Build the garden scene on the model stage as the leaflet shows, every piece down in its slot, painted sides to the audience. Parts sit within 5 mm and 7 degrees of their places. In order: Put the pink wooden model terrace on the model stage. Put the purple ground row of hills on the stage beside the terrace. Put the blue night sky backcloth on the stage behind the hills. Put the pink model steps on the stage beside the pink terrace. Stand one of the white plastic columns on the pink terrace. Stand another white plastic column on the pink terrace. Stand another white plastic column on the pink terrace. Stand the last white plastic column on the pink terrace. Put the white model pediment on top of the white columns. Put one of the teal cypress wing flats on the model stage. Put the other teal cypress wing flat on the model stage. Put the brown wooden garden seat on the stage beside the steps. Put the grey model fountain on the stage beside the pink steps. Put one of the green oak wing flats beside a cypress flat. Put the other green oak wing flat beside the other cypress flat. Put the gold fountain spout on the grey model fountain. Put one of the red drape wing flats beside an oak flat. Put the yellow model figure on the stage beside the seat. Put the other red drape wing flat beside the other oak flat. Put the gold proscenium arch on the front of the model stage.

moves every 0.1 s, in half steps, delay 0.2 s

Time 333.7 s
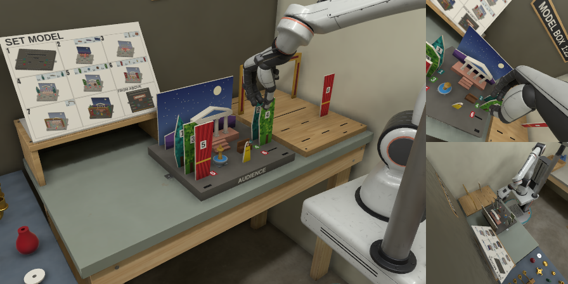C529 R543606512515598513447497585020t521546676i533587678m509588678r486558594l470556585e634516417

R581472589505498493500
R581472589505498493500
R583474588505500493500
R583474588505500493500
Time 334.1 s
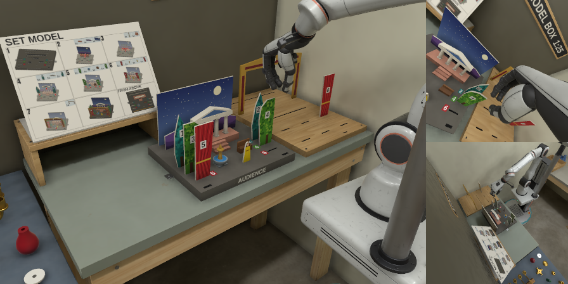C529 R560600531518597515446498584020t521546676i533587678m509588678r486558594l470556585e627516413

R583474588505498493500
R581474589504498491500
R583474588504500491500
R583474588505500493500
